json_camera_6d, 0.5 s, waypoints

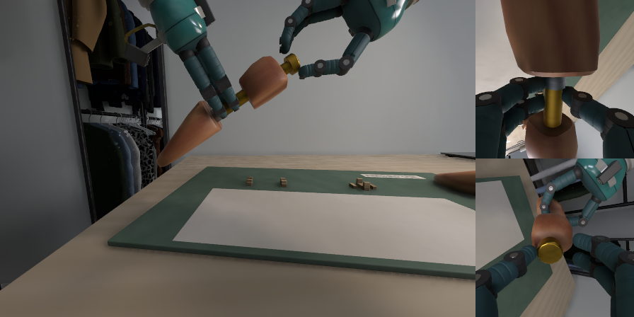R 94 -161 278, -85 50 19, -48 -87 12, 38, tips 0 -28 145, 12 27 147, -12 27 147. L -21 -91 298, 45 69 57, -19 -54 82, 13, tips 0 14 145, 12 -16 145, -12 -15 145. Base. Head 0 10. Camera 145, 0 -98 -18
{"right": {"position": [0.094, -0.161, 0.278], "rotation": [-0.228, -0.012, -0.974, -0.482, -0.867, 0.123], "gripper": 0.038, "thumb": [0.000, -0.028, 0.145], "index": [0.012, 0.027, 0.147], "middle": [-0.012, 0.027, 0.147]}, "left": {"position": [-0.021, -0.091, 0.298], "rotation": [-0.874, 0.474, 0.110, -0.193, -0.545, 0.816], "gripper": 0.013, "thumb": [0.000, 0.014, 0.145], "index": [0.012, -0.016, 0.145], "middle": [-0.012, -0.015, 0.145]}, "base": [0.000, 0.000, 0.000], "head": [0.000, 0.176]}

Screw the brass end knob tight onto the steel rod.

{"right": {"position": [0.140, -0.156, 0.274], "rotation": [-0.037, 0.388, -0.921, -0.676, -0.689, -0.263], "gripper": 0.038, "thumb": [0.000, -0.028, 0.145], "index": [0.012, 0.027, 0.147], "middle": [-0.012, 0.027, 0.146]}, "left": {"position": [0.040, -0.056, 0.289], "rotation": [-0.977, 0.212, 0.023, -0.099, -0.547, 0.832], "gripper": 0.000, "thumb": [0.000, -0.018, 0.126], "index": [0.012, 0.007, 0.135], "middle": [-0.012, 0.013, 0.129]}, "base": [0.000, 0.000, 0.000], "head": [-0.001, 0.177]}
